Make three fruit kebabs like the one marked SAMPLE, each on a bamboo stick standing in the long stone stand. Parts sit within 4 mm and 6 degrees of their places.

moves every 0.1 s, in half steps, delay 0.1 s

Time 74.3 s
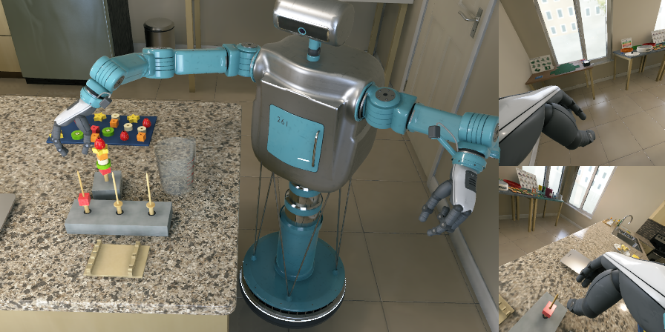C538 R391689503504596474401500484035t515522624i521572626m504572625e435667584 L600676429451587494487500599014t515473624i515433625m507456574e662672504

R474486604502466499500
R474496604502464499500
R472504605499464498500
R472510605499464498500
R472516605500464500500
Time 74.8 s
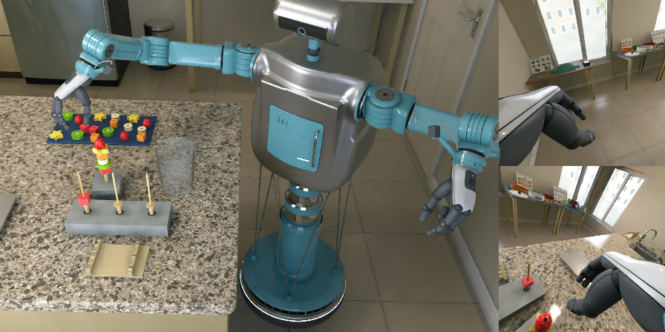C538 R384687531512596476411500454035t515522624i521572626m504572625e427671612 L600676429451587494487500599014t515473624i515433625m507456574e662672504

R473518603500464500500
R473522603502466499500
R473528603502466499500
R475534600500466500500
R474536598500466500500
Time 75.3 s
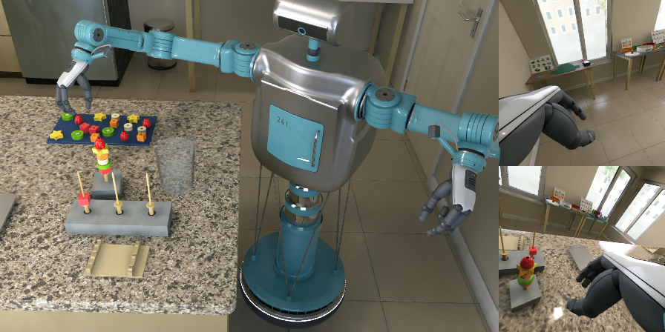C538 R378693558518597481430500429035t515522624i521572626m504572625e428675633 L600676429451587494487500599014t515473624i515433625m507456574e662672504

R475540596502466499500
R475546596502466499500
R476552593500468500500
R477558589500470500500
R478566582503472501500
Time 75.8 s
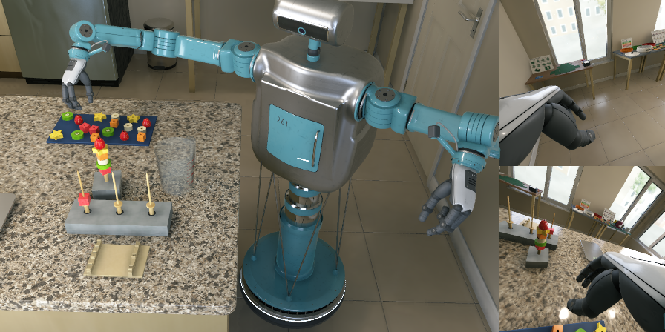C538 R372705583523596487454499411035t515522624i521572626m504572625e431677642 L600676429451587494487500599014t515473624i515433625m507456574e662672504

R482574576503472501500
R485584566501476502500
R486588553500482500500
R490580534502488499500
R496566517503492501500
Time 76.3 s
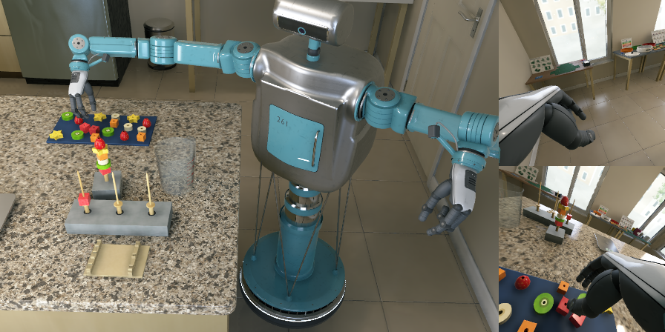C538 R368725601526596492473499404035t515522624i521572626m504572625e430681637 L600676429451587494487500599014t515473624i515433625m507456574e662672504

R499542509
R500520504
hold
hold
hold
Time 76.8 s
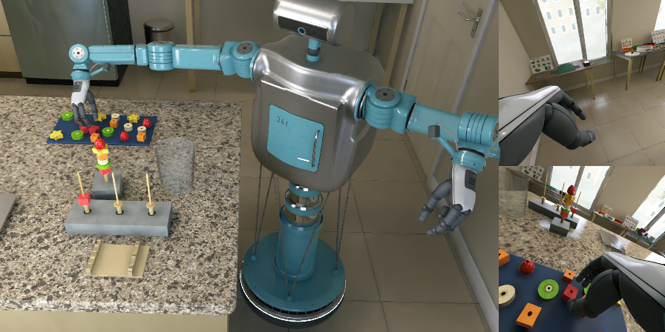C538 R368733602525597493475500403035t515522624i521572626m504572625e429685632 L600676429451587494487500599014t515473624i515433625m507456574e662672504

R498500501
hold
hold
hold
R506510493i500499500
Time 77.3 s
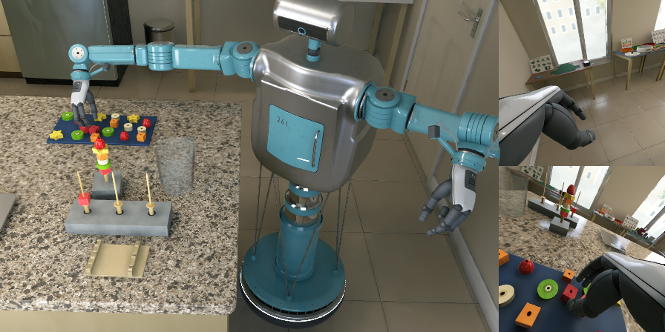C538 R368733602525597494475500403035t515522624i521572626m504572625e428684632 L600676429451587494487500599014t515473624i515433625m507456574e662672504

R510522487499502498500
R510528492
R505528496
R501526497
R501524497
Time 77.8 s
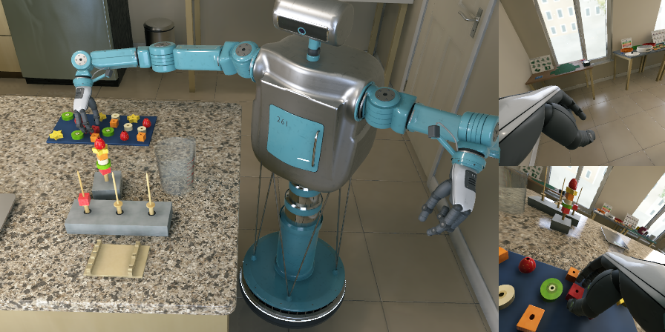C538 R369739601526596493474500403035t515522624i521571626m504572625e430687635 L600676429451587494487500599014t515473624i515433625m507456574e662672504

R500516500
hold
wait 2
R500502500t500505500i500494500m500495500
hold
R500502500i500494500m500495500
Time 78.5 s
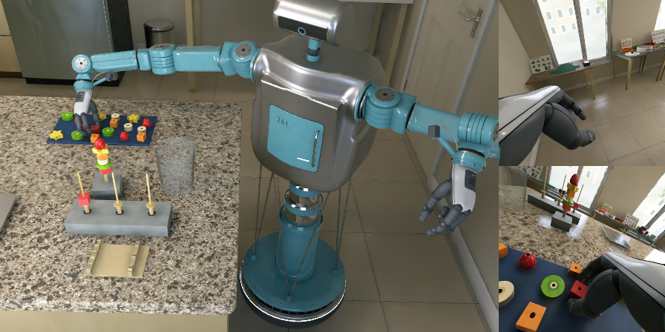C538 R369742601526596493474500403033t515522624i521570626m504571625e430689634 L600676429451587494487500599014t515473624i515433625m507456574e662672504

Rt500504500i500493500m500495500
Rt500504500i500493500m500495500
Rt500499500i500499499m500495500
Rt500503499i499496498m500499499
R500502500t500508498i499495498
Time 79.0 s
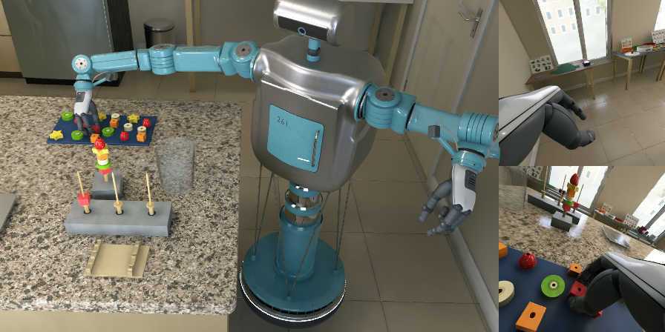C538 R369742600526596493474500403023t515525625i522563626m504564626e430689634 L600676429451587494487500599014t515473624i515433625m507456574e662672504

Rt500509498
Ri500495499
Rm500498500
R500488500
R500464500
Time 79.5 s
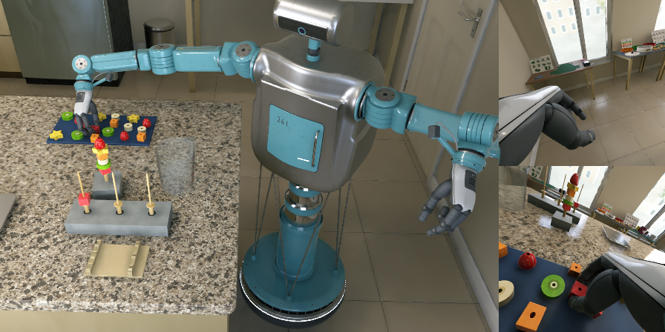C538 R369742600526596493474500403022t515527624i521563626m504565625e430689634 L600676429451587494487500599014t515473624i515433625m507456574e662672504

R503434497
R508410488
R518400474500498500500
R527404459500496500500
R537414445500496500500
